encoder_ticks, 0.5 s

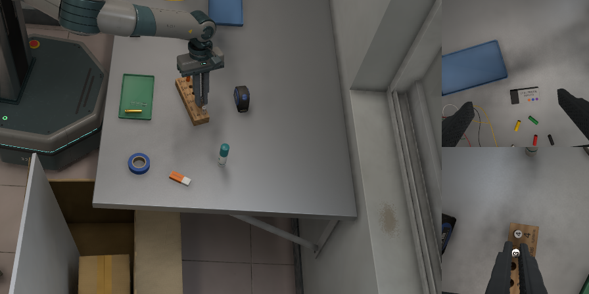R joints -59 140 41 89 101 -67 100, 691 -413 62, 12 -22 -97, -87 -49 0, 11. L joints 107 1 -85 61 -78 103 -118, 668 -61 232, 0 0 -100, 0 -100 0, 128. Torso joints 572. Camera 729 -1547 1538, 2 55 -83, 99 12 11
1382,3644,2509,3060,3192,1291,3188,11,3261,2059,1085,2739,1159,3218,705,128,572

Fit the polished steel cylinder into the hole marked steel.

1414,3655,2511,3097,3204,1273,3220,0,3261,2058,1085,2737,1158,3218,704,128,572
